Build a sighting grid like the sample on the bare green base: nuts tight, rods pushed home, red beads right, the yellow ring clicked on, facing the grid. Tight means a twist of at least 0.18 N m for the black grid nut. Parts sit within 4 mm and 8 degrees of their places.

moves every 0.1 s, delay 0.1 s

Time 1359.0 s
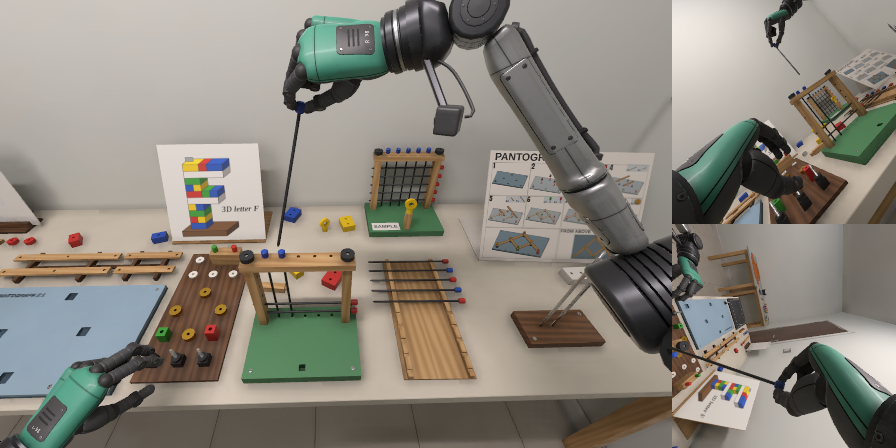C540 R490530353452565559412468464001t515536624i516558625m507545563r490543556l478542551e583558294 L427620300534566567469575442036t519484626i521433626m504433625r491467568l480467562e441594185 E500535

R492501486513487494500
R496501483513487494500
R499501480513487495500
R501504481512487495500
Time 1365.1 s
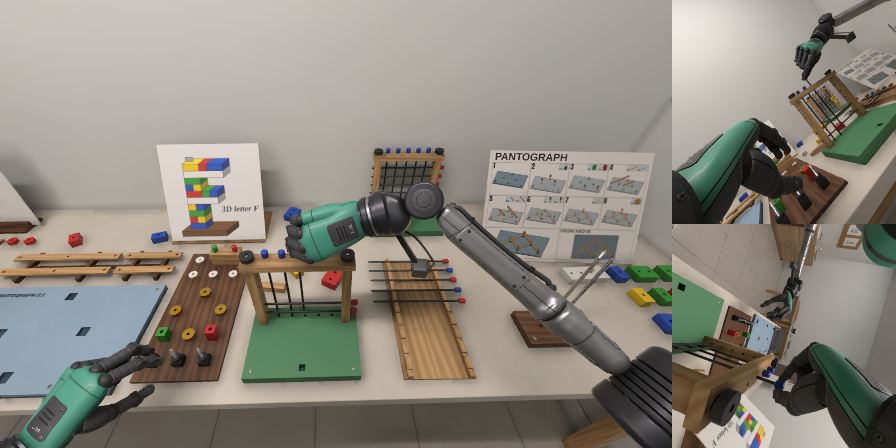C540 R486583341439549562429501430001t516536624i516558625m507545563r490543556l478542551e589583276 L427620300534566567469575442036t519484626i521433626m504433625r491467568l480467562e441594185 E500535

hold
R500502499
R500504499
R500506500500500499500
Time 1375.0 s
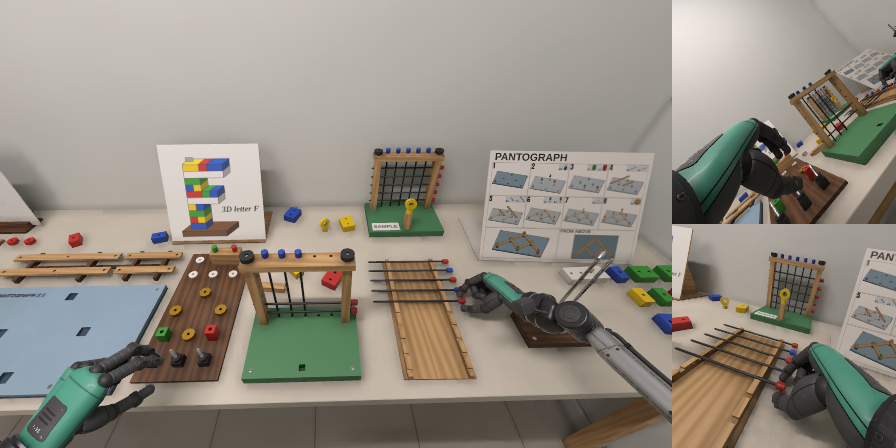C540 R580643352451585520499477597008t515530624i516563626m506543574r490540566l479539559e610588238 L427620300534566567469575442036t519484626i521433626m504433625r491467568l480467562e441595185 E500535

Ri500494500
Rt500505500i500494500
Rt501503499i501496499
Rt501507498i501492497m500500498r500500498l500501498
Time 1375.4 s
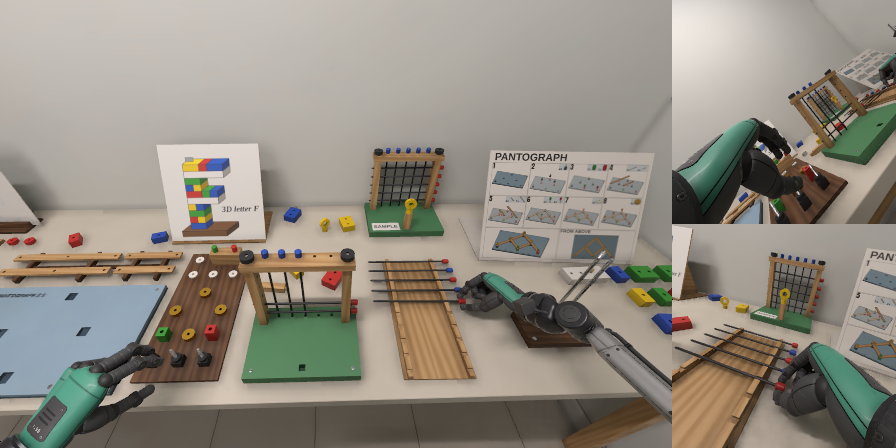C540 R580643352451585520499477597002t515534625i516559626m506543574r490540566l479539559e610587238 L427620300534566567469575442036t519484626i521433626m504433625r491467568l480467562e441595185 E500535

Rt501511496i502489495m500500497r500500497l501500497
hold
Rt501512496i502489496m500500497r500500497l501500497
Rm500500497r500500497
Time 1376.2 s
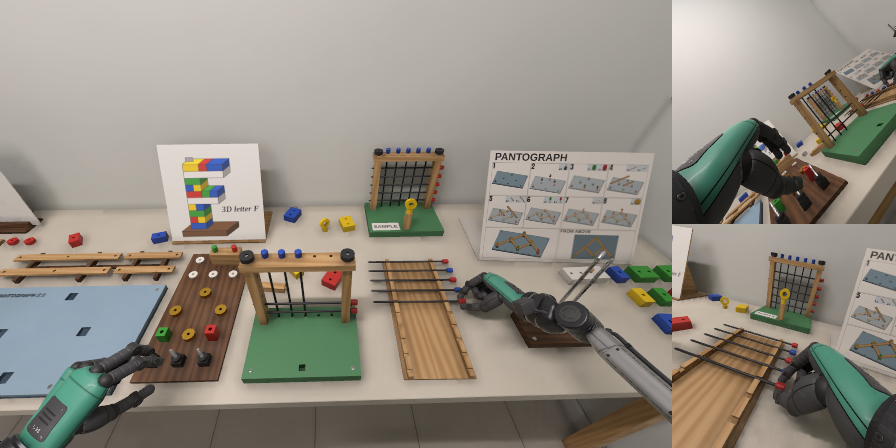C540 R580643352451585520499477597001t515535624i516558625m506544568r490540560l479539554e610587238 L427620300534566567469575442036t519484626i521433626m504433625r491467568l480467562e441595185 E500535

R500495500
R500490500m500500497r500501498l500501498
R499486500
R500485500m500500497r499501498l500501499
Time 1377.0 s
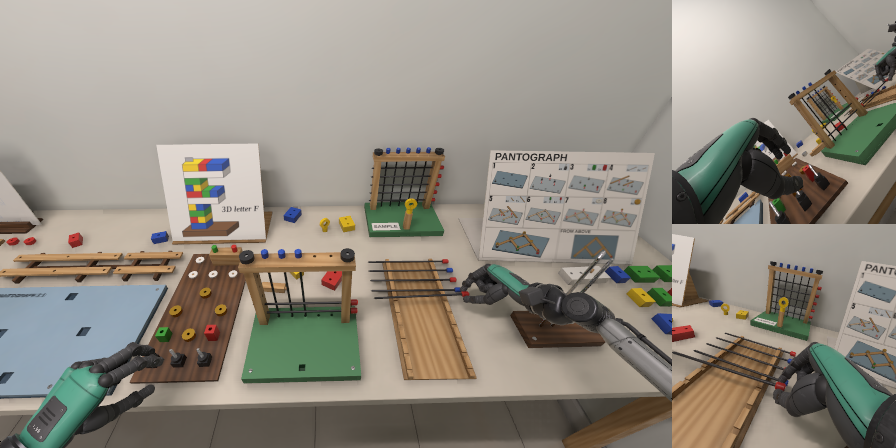C540 R580635352451585520499477597001t515535624i516558625m506544563r490542556l478541551e613584237 L427620300534566567469575442036t519484626i521433626m504433625r491467568l480467562e441595185 E500535

R500497500
R500498500
hold
hold
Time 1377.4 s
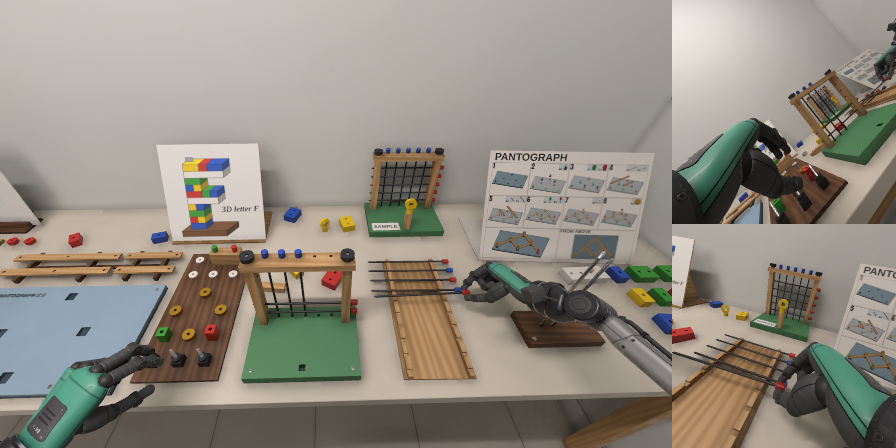C540 R580634352451585520499477597001t515535624i516558625m506545562r490543556l478541551e614584237 L427620300534566567469575442036t519484626i521433626m504433625r491467568l480467562e441595185 E500535

hold
R497493496495501500500
R494485491490501500500
R491478487487501500500
R489476485484500501500
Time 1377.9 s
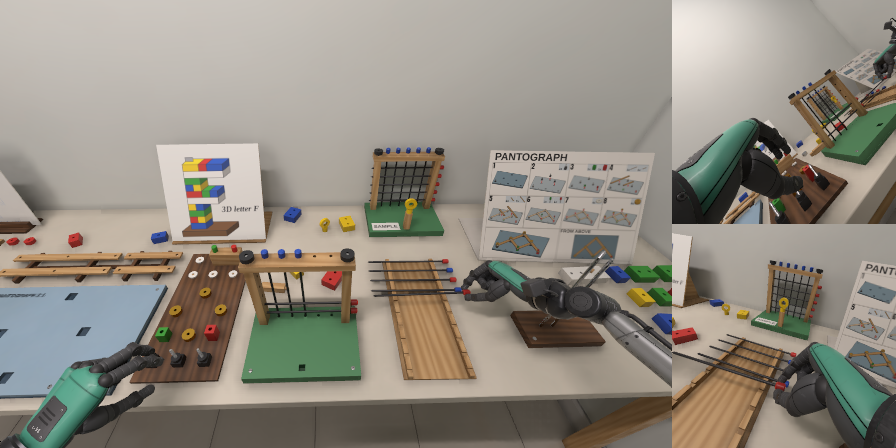C540 R578631350451586515500483599001t515535624i516558625m506545562r490543556l478541551e616581237 L427620300534566567469575442036t519484626i521433626m504433625r491467568l480467562e441595185 E500535

R488475485483500501500
R486476486484500501500
R484483490489500501500
R483491494494500501500
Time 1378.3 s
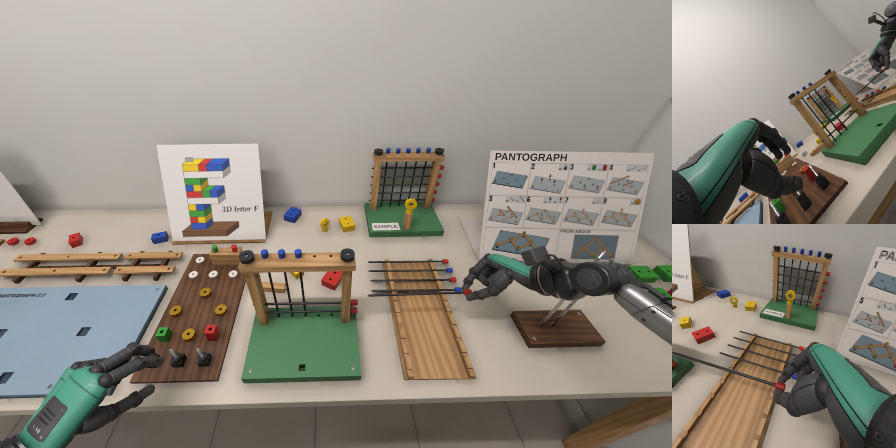C540 R573622343450586496501505600001t515535624i516558625m506545562r490543556l478541551e620574239 L427620300534566567469575442036t519484626i521433626m504433625r491467568l480467562e441595185 E500535

R487496497
R492498499499500501500
R496499500
R498499500
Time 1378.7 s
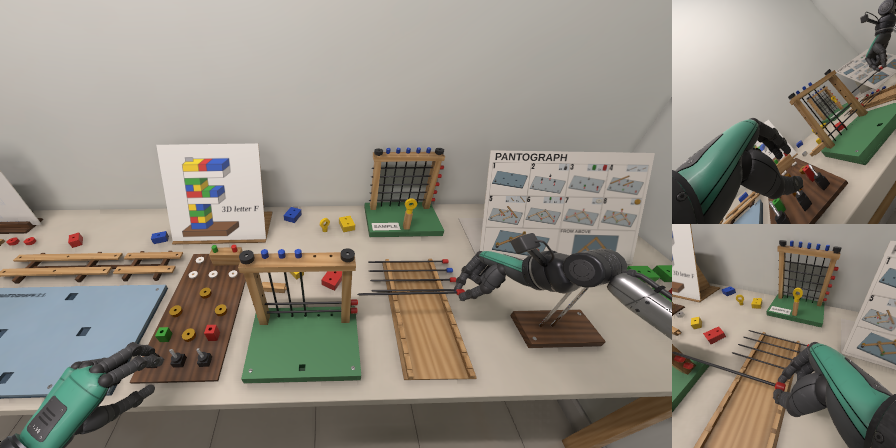C540 R568619342449586492501510599001t515535624i516558625m506545562r490543556l478541551e620574241 L427620300534566567469575442036t519484626i521433626m504433625r491467568l480467562e441595185 E500535

R499499500
hold
hold
R497500500
R495499500
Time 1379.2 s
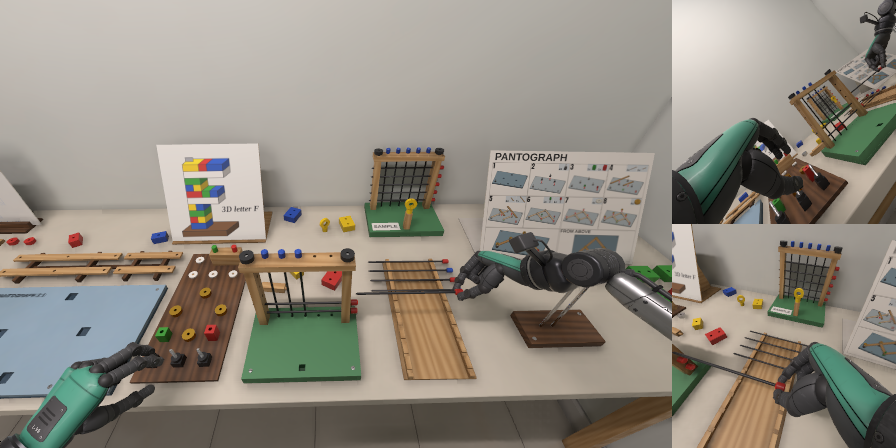C540 R568619342449585492501510599001t515535624i516558625m506545562r490543556l478541551e620574241 L427620300534566567469575442036t519484626i521433626m504433625r491467568l480467562e441595185 E500535

R494499500
R495499500
R495500500
R496500499
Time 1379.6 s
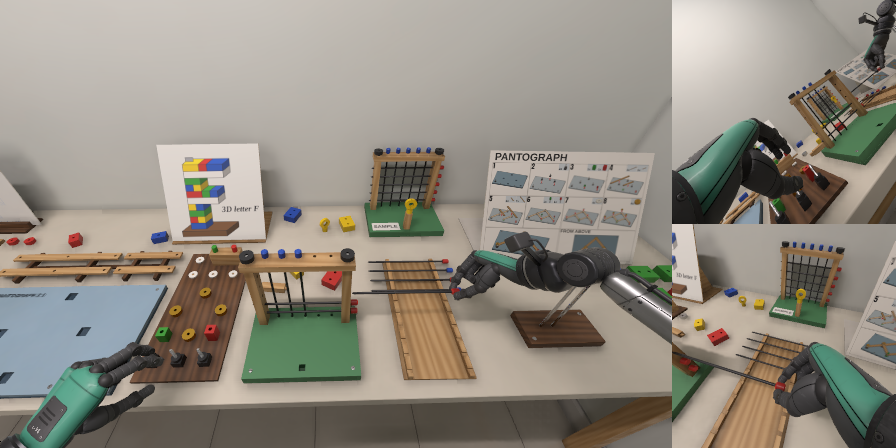C540 R565619342448585492501510599001t515535624i516558625m506545562r490543556l478541551e619575241 L427620300534566567469575442036t519484626i521433626m504433625r491467568l480467562e441595185 E500535

R496500499
hold
R498499500
hold
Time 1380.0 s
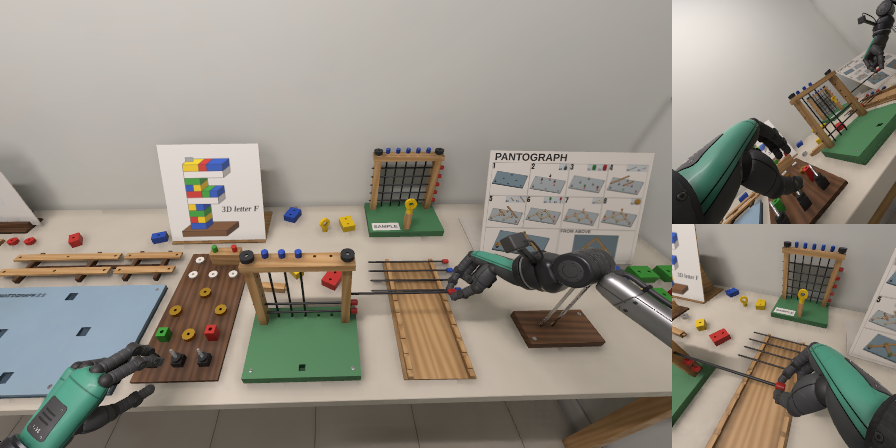C540 R564619341448585492501510599001t515535624i516558625m506545562r490543556l478541551e619575241 L427620300534566567469575442036t519484626i521433626m504433625r491467568l480467562e441595185 E500535

hold
hold
R493500500
R483500500
R471500500500499500500
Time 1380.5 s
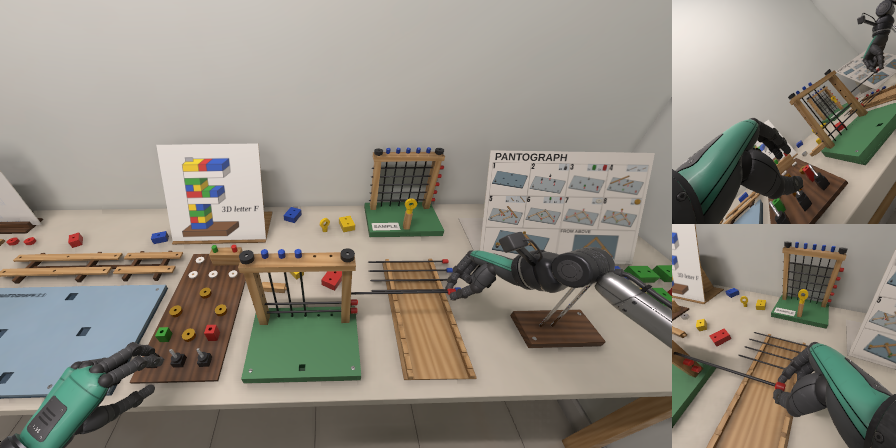C540 R563619341448585492501510599001t515535624i516558625m506545562r490543556l478541551e619575242 L427620300534566567469575442036t519484626i521433626m504433625r491467568l480467562e441595185 E500535

R462500500
R455500500
R453499499
R453499498
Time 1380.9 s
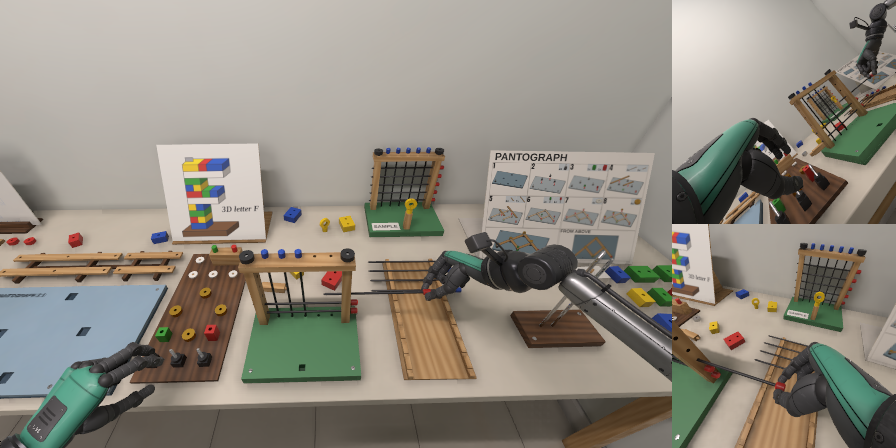C540 R549619341449585491500511599001t515535624i516558625m506545562r490543556l478541551e614581246 L427620300534566567469575442036t519484626i521433626m504433625r491467568l480467562e441594185 E500535

R454499498
R461500499
R469499499
R480500499
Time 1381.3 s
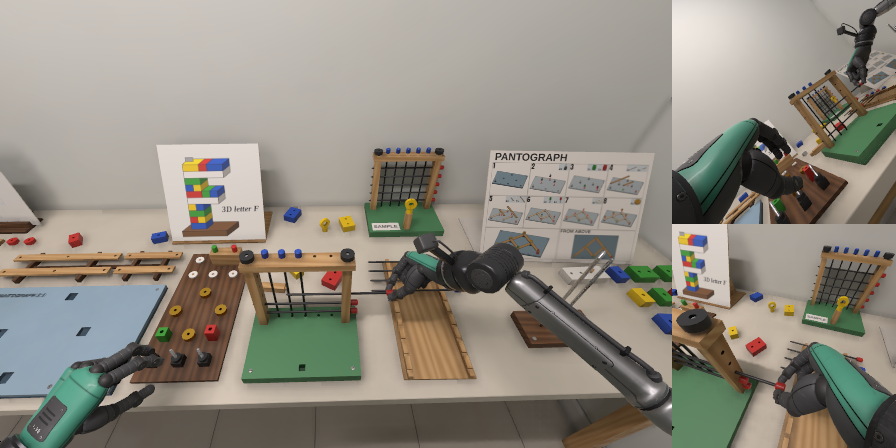C540 R530619341449585491500511599001t515535624i516558625m506545562r490543556l478541551e605588252 L427620300534566567469575442036t519484626i521433626m504433625r491467568l480467562e441594185 E500535

R488500499
R495500500
R498500500
hold
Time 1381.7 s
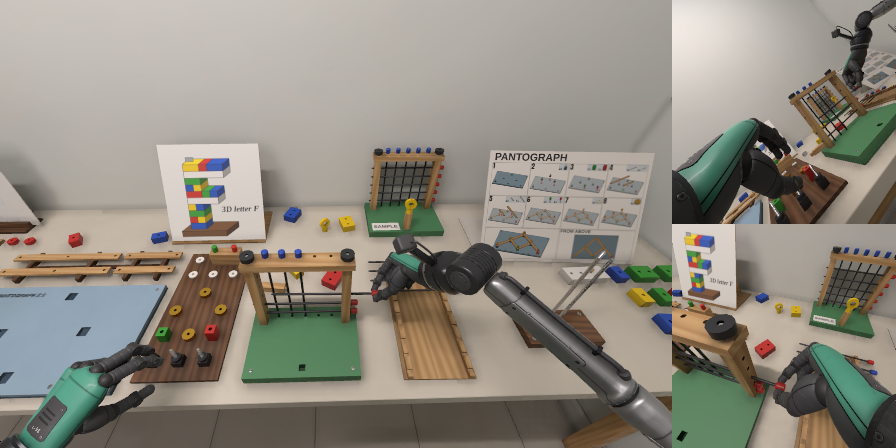C540 R524619341449585491500511599001t515535624i516558625m506545562r490543556l478541551e601590254 L427620300534566567469575442036t519484626i521433626m504433625r491467568l480467562e441595185 E500535

hold
R498500500
R495500500
R493500500
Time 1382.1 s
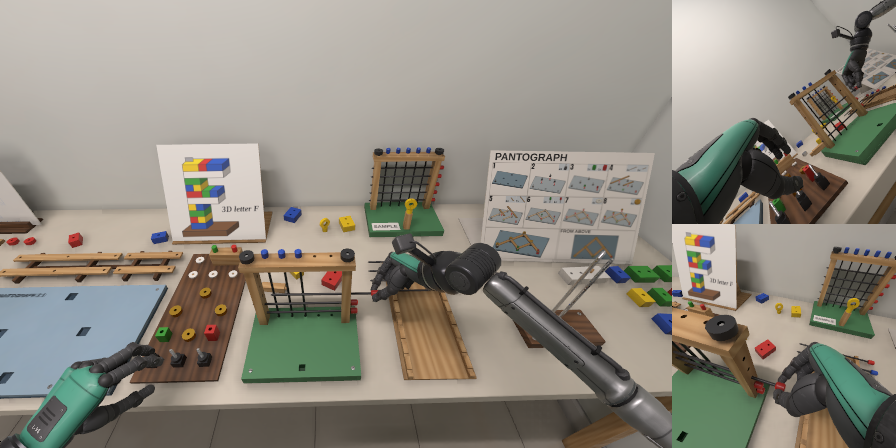C540 R524619341448585491500511599001t515535624i516558625m506545562r490543556l478541551e601590254 L427620300534566567469575442036t519484626i521433626m504433625r491467568l480467562e441595185 E500535

R492500500500499500500
R493500500
R494499500
R496499500
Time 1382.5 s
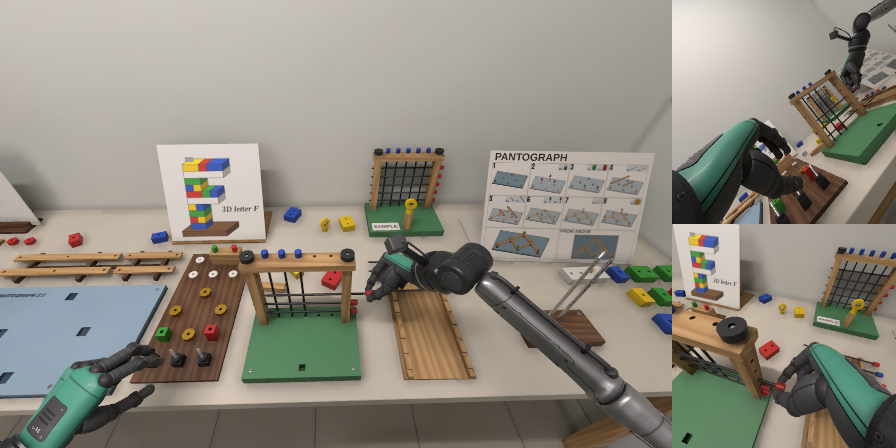C540 R521619341449585491499511599001t515535624i516558625m506545562r490543556l478541551e599591255 L427620300534566567469575442036t519484626i521433626m504433625r491467568l480467562e441595185 E500535

R496499500
R497500500t503512497l500501500
R497500500
hold
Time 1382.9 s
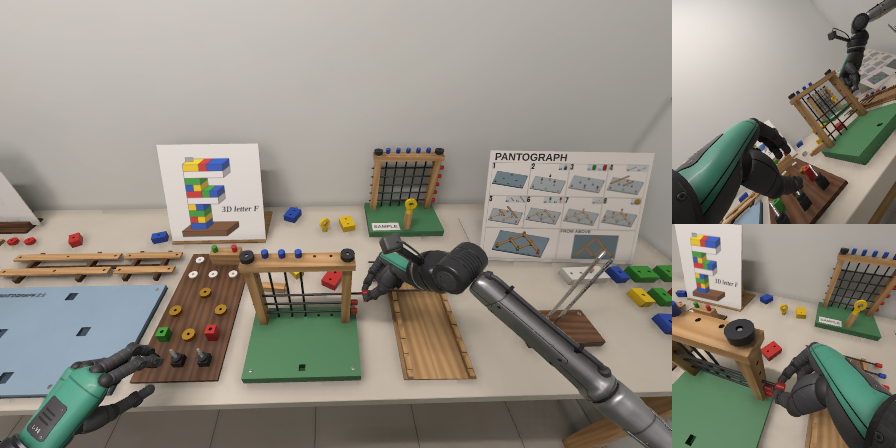C540 R519619341449585491500511599001t515535624i516558625m506545562r490543556l478541551e598592256 L427620300534566567469575442036t519484626i521433626m504433625r491467568l480467562e441595185 E500535

hold
hold
R496500499
R491500499
R488499499500501500500
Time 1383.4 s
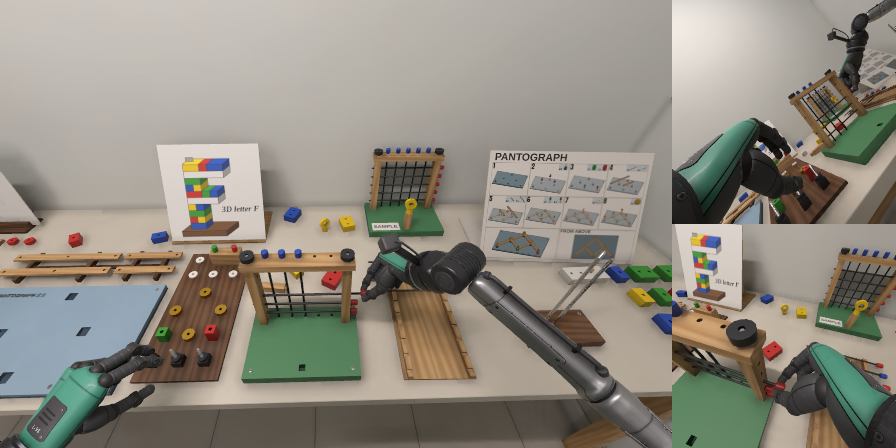C540 R518619341449585491500511599001t515535624i516558625m506545562r490543556l478542551e597592256 L427620300534566567469575442036t519484626i521433626m504433625r491467568l480467562e441595185 E500535

R489500500
R491500499
R494500500
R496499500
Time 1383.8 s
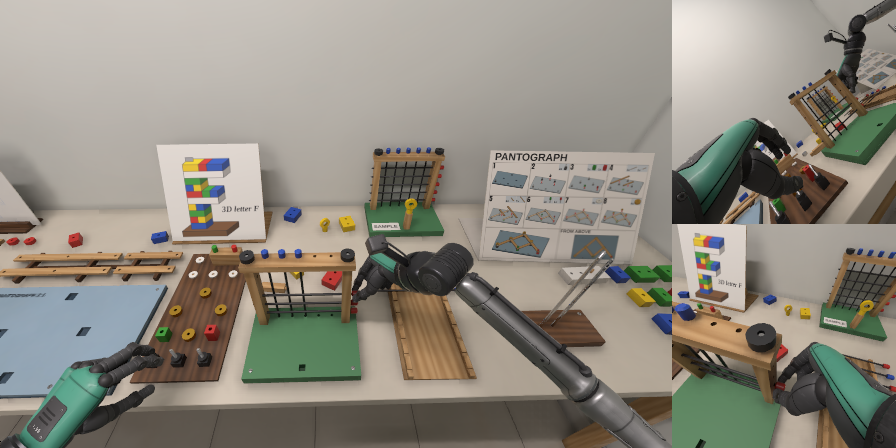C540 R514619340449585491500511599001t515535624i516558625m506545562r490543556l478542551e594593257 L427620300534566567469575442036t519484626i521433626m504433625r491467568l480467562e441595185 E500535

hold
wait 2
R499499500t501506498i501494498
R500498500t501500500i501500500
Rt500499500i500501500
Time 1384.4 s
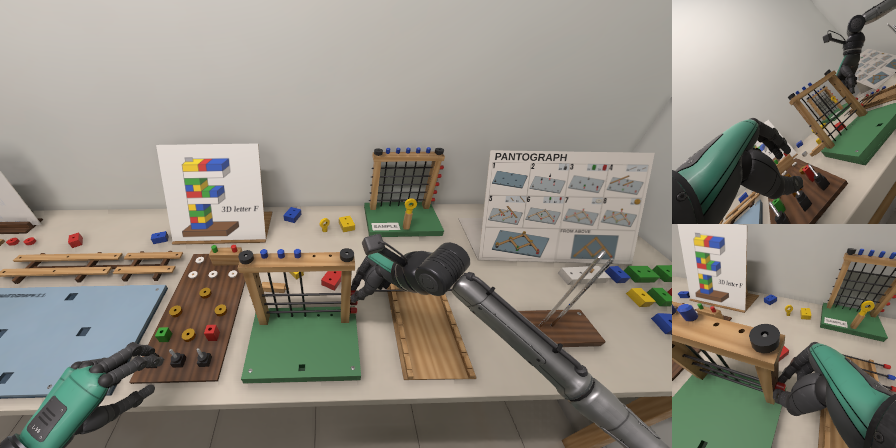C540 R513619341449585491500511599002t515535624i516558625m506545562r490543556l478542551e594593257 L427620300534566567469575442036t519484626i521433626m504433625r491467568l480467562e441595185 E500535

R501497500t500498500i500501500
R506489501t500498500i499502500
R514482503t500497500i499502500
R529487507503500499500t500496500i499503500m500500502r500499501l500499501
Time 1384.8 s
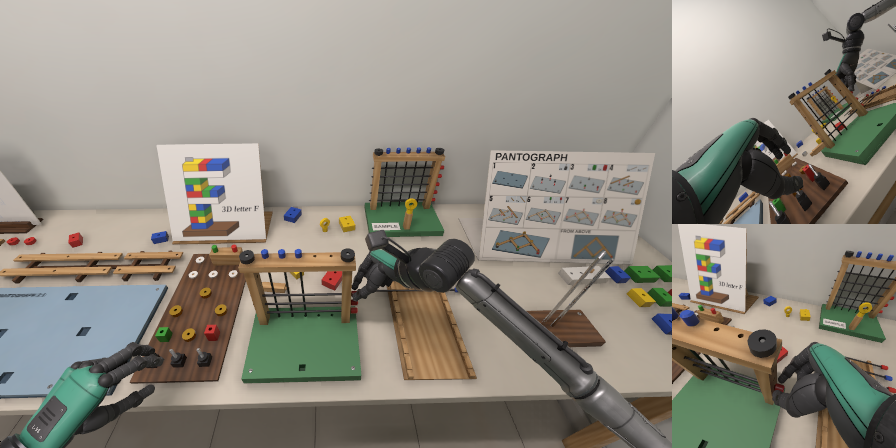C540 R515616341448585491500511599005t515533625i516560626m506545562r490543556l478542551e595593257 L427620300534566567469575442036t519484626i521433626m504433625r491467568l480467562e441595185 E500535

R541498510505500497500t500497500r500499502l500500503
R549508513507500496500i500502500m500499507r500498506l500499504e528485486
R551512514508500496500m500497506r500499504l501498506
R552515514508500497500m500499507r500498507l501498503
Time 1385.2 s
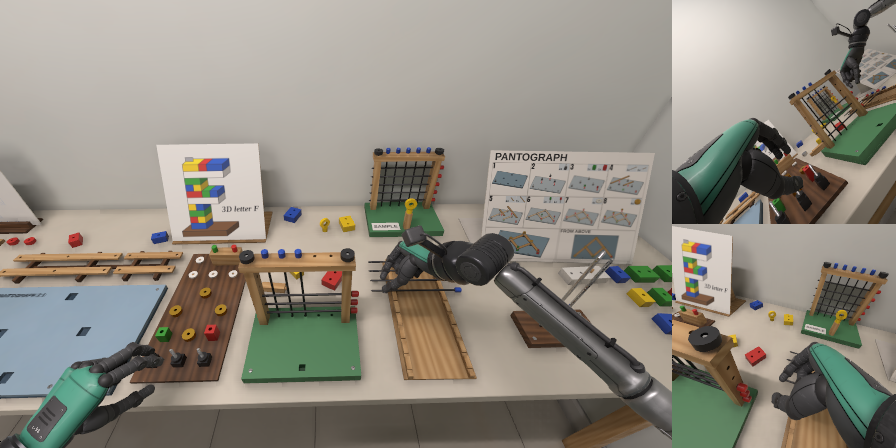C540 R532616345452588498501503600009t515530625i515564626m507544567r490541559l478541554e603588254 L427620300534566567469575442036t519484626i521433626m504433625r491467568l480467562e441594185 E500535

R552515514508500497500m500501504r500499505l500499502
R552516514508500496500m500501504l500500502
R552516514508500496500r500500502
R552515514508500496500
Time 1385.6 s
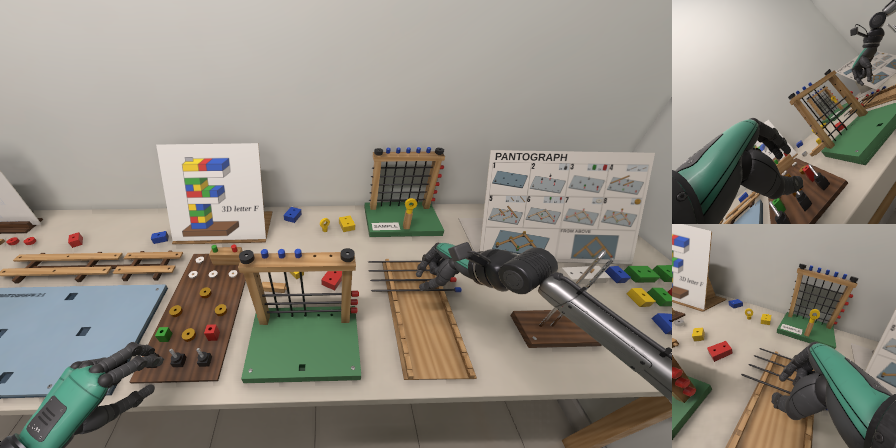C540 R553622352457590508500492600009t515529625i515564626m507544573r490540565l478540558e612582248 L427620300534566567469575442036t519484626i521433626m504433625r491467568l480467562e441594185 E500535

R551515514509500496500m500500501
R549518513508500496500
R544521512507500496500l501499501
R529522508505500498500
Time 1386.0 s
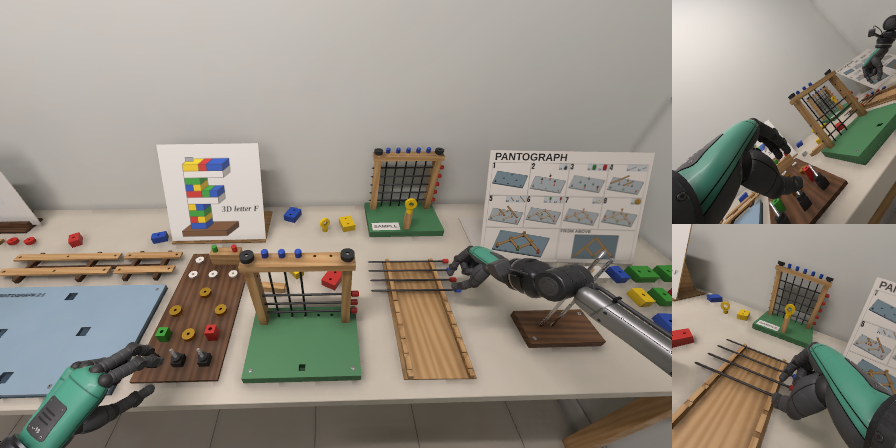C540 R574629358461591518499480598009t515529625i515564626m507543574r490540566l478540559e616578245 L427620300534566567469575442036t519484626i521433626m504433625r491467568l480467562e441594185 E500535

R513521503
R504516500501500499500
R501508500
R500504500
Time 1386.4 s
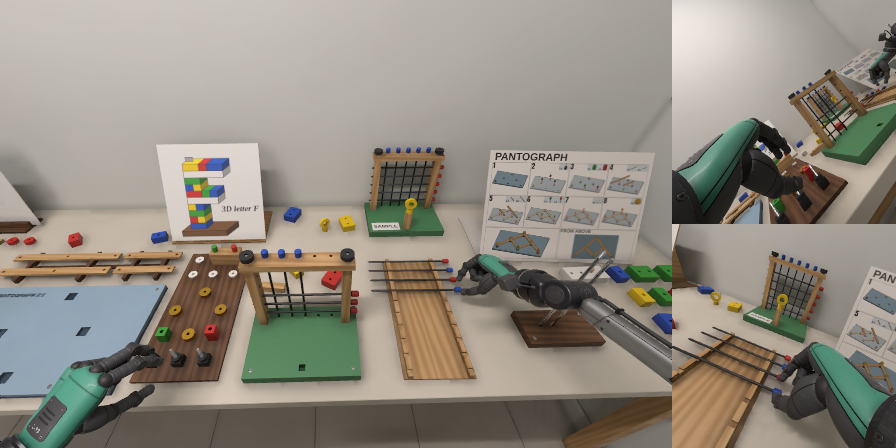C540 R580636359463591521498477597009t515529625i515564626m507544574r490540566l479539560e615579245 L427620300534566567469575442036t519484626i521433626m504433625r491467568l480467562e441594185 E500535

R500502500
hold
hold
hold
R500502500
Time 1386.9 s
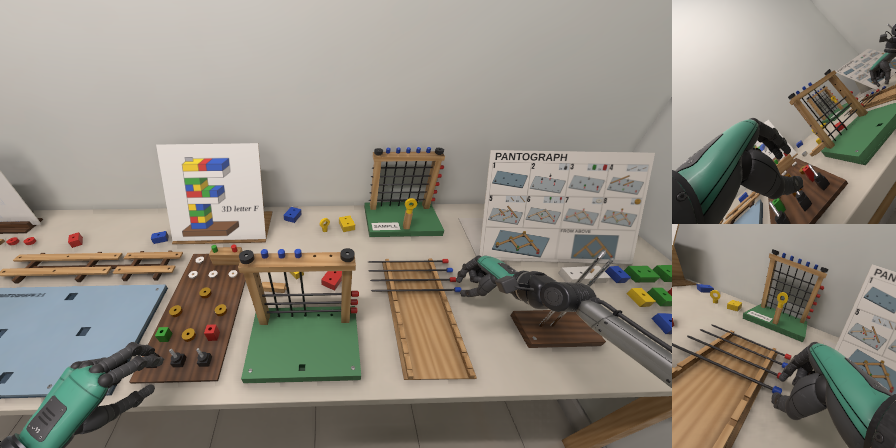C540 R580637359463591521498477597009t515529625i515564626m507544574r490540566l479539560e615580245 L427620300534566567469575442036t519484626i521433626m504433625r491467568l480467562e441594185 E500535

R500505500500501500500
R500508500
R500509501
R500508502
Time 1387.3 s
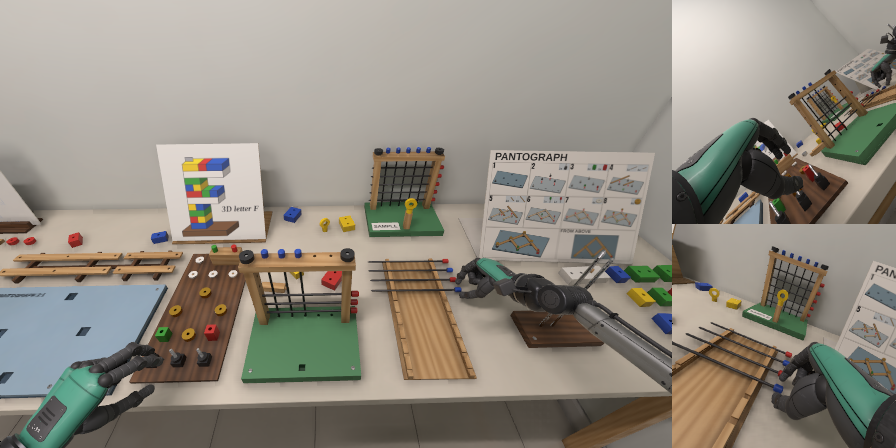C540 R580640359463591521499477597009t515529625i515564626m507544574r490540566l479539560e614580245 L427620300534566567469575442036t519484626i521433626m504433625r491467568l480467562e441594185 E500535

R499507502
R500505501
R500503501
hold
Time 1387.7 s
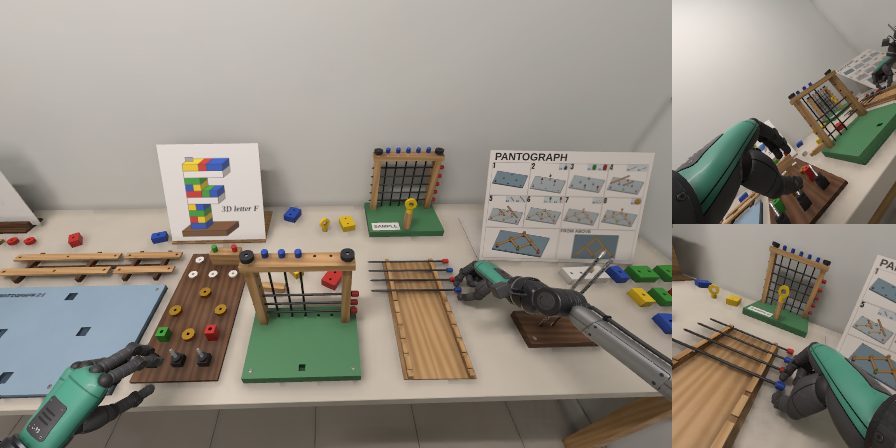C540 R580642360463591521499477597009t515529625i515564626m507544574r490540566l479539560e613582246 L427620300534566567469575442036t519484626i521433626m504433625r491467568l480467562e441594185 E500535

R500501500
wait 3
Rt500506500i500494500
hold
Rt500506500i500494500
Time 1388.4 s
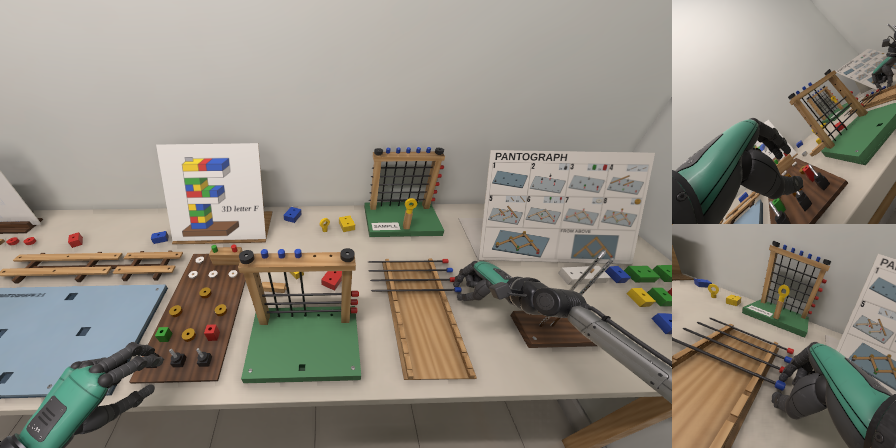C540 R580643360463591521499477597006t515532625i515562626m507544574r490540566l479539560e613582246 L427620300534566567469575442036t519484626i521433626m504433625r491467568l480467562e441594185 E500535

Rt500506500i501493500
Rt501504499i501495499
Rt501508497i502491496m500500498r500500498l500501498
Rt501512495i502487494m500500497r500500497l501500497
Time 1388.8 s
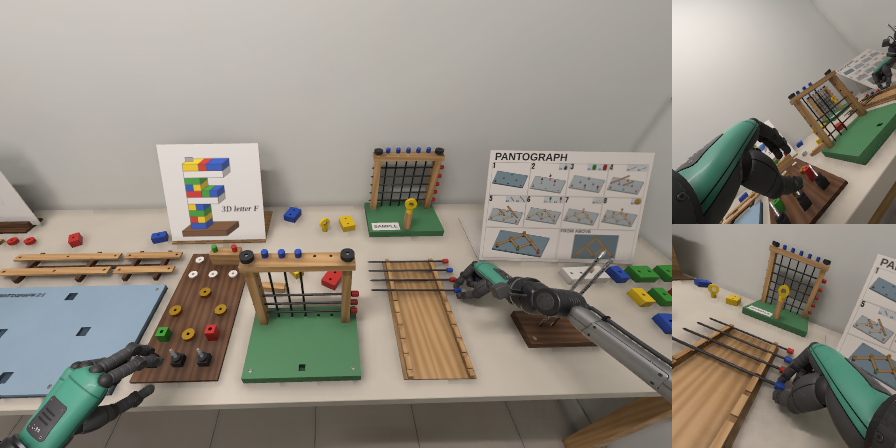C540 R580643360463591521499477597002t515534625i516558627m507544574r490540566l479539560e613582246 L427620300534566567469575442036t519484626i521433626m504433625r491467568l480467562e441594185 E500535

Ri502488495
Rt501512496i502488496m500500497r500500497l501500497
Rm500500497r500500497
Rt500508498i501491498m500500497l500500498
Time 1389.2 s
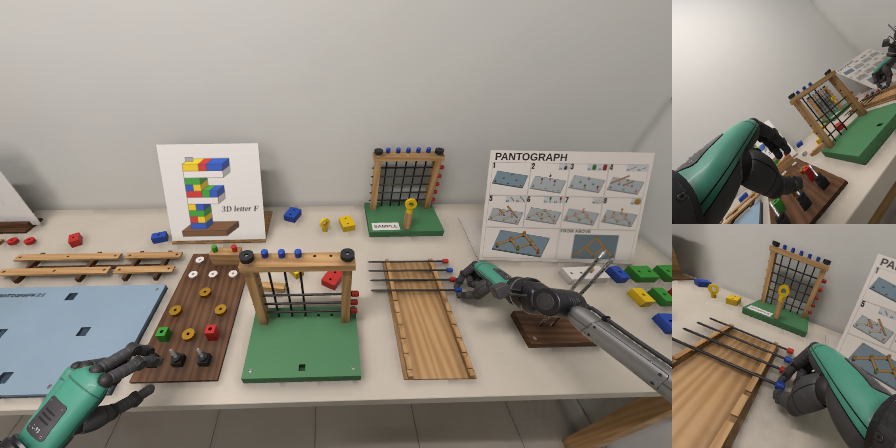C540 R580643360463591521499477597000t515535624i516558625m507544570r490540562l479539556e613582246 L427620300534566567469575442036t519484626i521433626m504433625r491467568l480467562e441594185 E500535

Rt500505499i501494499m500500497r500500497l500500498
Rm500500497r500501498l500501498
R500498500i501494498l500501499
R500494500m500500499r499502500
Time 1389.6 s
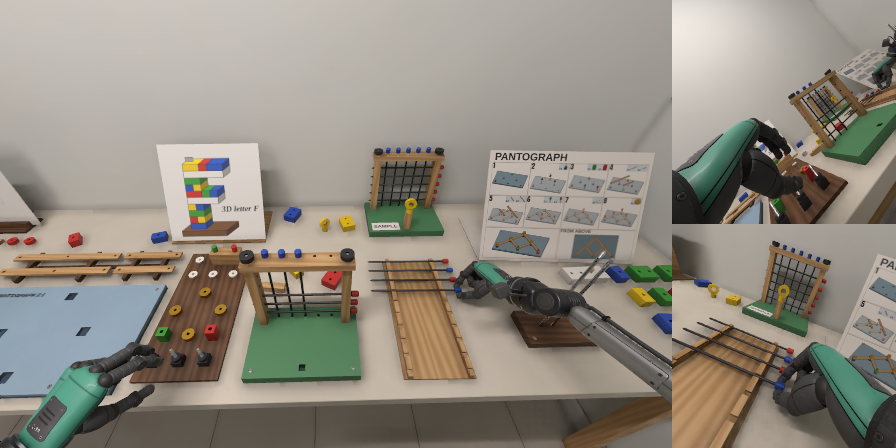C540 R580643360463591521499477597001t515534625i516558626m507544567r491540559l479540553e613582246 L427620300534566567469575442036t519484626i521433626m504433625r491467568l480467562e441594185 E500535

R500490500
R500486500
R500486500
R500487499
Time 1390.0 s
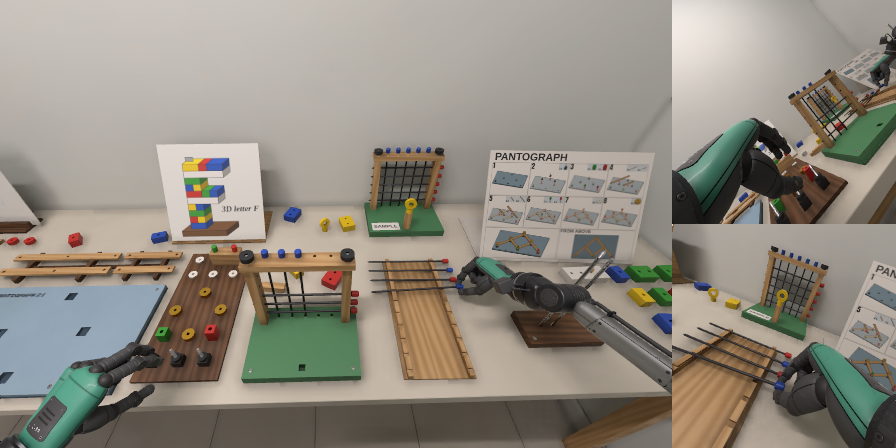C540 R580638360463591521499477597001t515534625i516558626m507544566r490542560l479540554e614581246 L427620300534566567469575442036t519484626i521433626m504433625r491467568l480467562e441594185 E500535

R500489499
R500491500
R500495501
R500497500
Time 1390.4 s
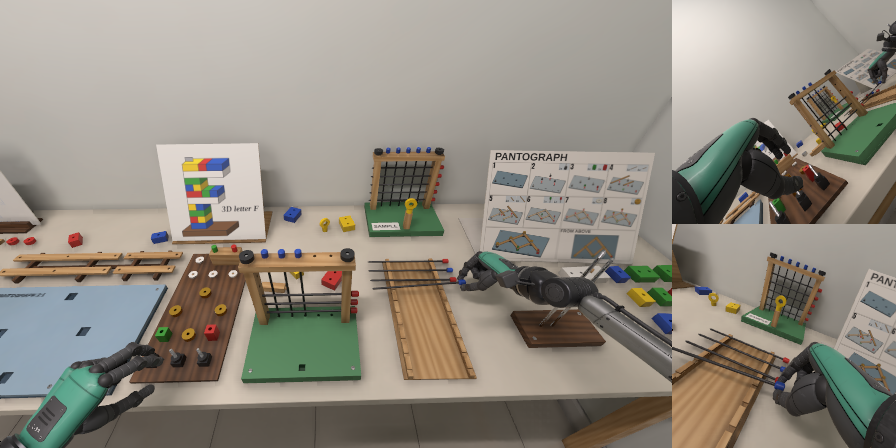C540 R580634360464591521499477597001t515534625i516558626m507544566r490542560l479540554e615579245 L427620300534566567469575442036t519484626i521433626m504433625r491467568l480467562e441594185 E500535

hold
hold
hold
hold
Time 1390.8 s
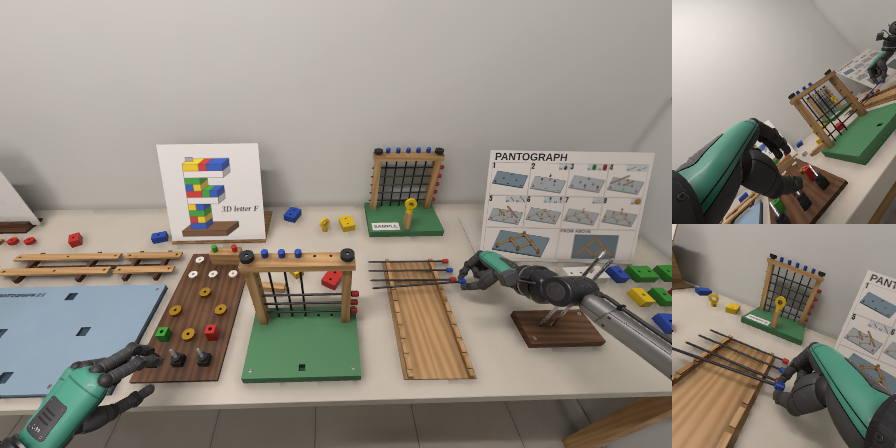C540 R580634360463591521499477597001t515534625i516558626m507544566r490542560l479540554e616579245 L427620300534566567469575442036t519484626i521433626m504433625r491467568l480467562e441594185 E500535

hold
Rt502507498m500500501
hold
hold
hold
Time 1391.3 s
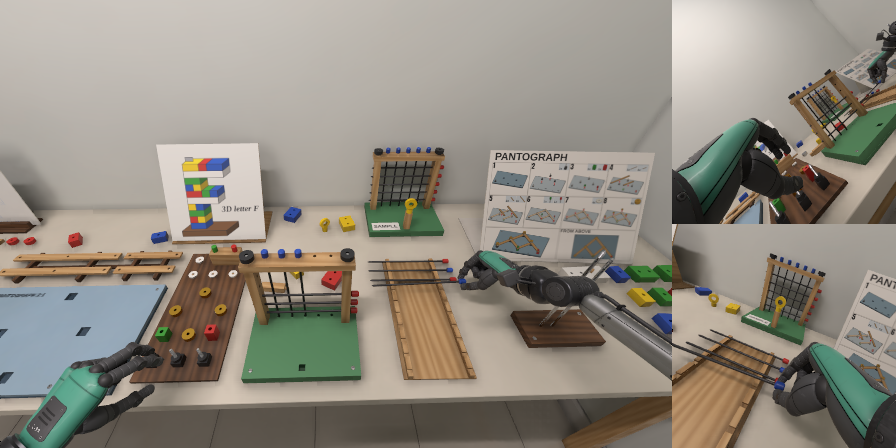C540 R580634360463591521499477597001t515535624i516558626m507544567r490542560l479540554e616579245 L427620300534566567469575442036t519484626i521433626m504433625r491467568l480467562e441594185 E500535

R497485502501498499500
R493470503503497498500
R491455505505495496500i501493498
R489450504505494495500i501494498
